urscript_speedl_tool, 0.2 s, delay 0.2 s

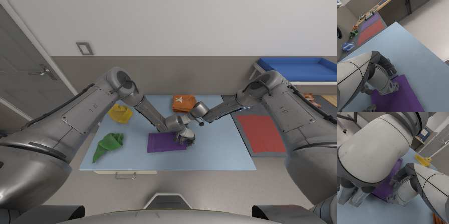R 91 706 438, 1 100 -5, -100 0 -7, 28, tips 15 29 134, 24 73 135, 7 72 135, -11 73 131. L 117 707 343, -12 99 -6, -99 -12 -7, 28, tips 15 -28 134, 25 -73 135, 6 -73 135, -11 -73 131. Base. Head 0 48. Camera 1498, 0 75 67, 100 0 0

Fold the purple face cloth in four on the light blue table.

speedl(in_tool([-0.002, 0.001, 0.006, 0.00, 0.00, 0.00]), a=5) # right
rq_move(188) # right
set_thumb([0.000, 0.000, 0.000]) # right
set_index([0.000, 0.000, 0.000]) # right
set_middle([0.000, 0.000, 0.000]) # right
set_ring([0.000, 0.000, 0.000]) # right
speedl(in_tool([0.001, 0.001, 0.006, 0.00, 0.00, 0.00]), a=5) # left
rq_move(187) # left
set_thumb([0.000, 0.000, 0.000]) # left
set_index([0.000, 0.000, 0.000]) # left
set_middle([0.000, 0.000, 0.000]) # left
set_ring([0.000, 0.000, 0.000]) # left
set_base([0.000, 0.000, 0.00])
set_head([0.00, 0.00])
